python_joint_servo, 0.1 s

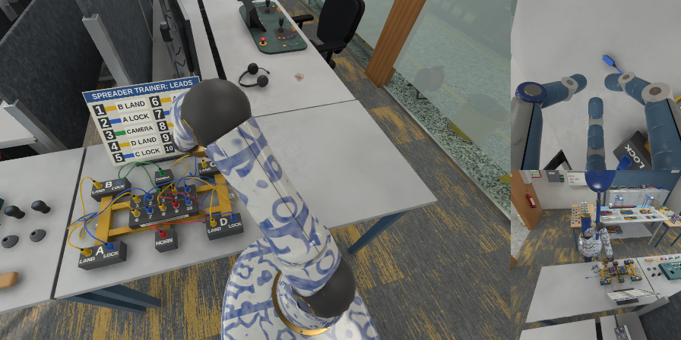R joints -33 40 -7 104 -41 64 -39, 479 41 951, 4 -71 -71, -5 71 -71, 24, tips 0 -20 146, 17 10 147, -17 10 147. Torso joints 571. Base. Camera 10 134 1585, 56 -13 -81, -23 -97 0
arm.servo_j([-0.580, 0.693, -0.118, 1.818, -0.709, 1.123, -0.682])
arm.gripper.move(0.024)
arm.move_thumb(0.000, -0.020, 0.146)
arm.move_index(0.017, 0.010, 0.147)
arm.move_middle(-0.017, 0.010, 0.147)
torso.move(0.571)
base.move(0.000, 0.000, 0.000)

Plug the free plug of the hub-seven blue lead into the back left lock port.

arm.servo_j([-0.528, 0.743, -0.146, 1.834, -0.754, 1.033, -0.678])
arm.move_thumb(0.000, -0.020, 0.147)
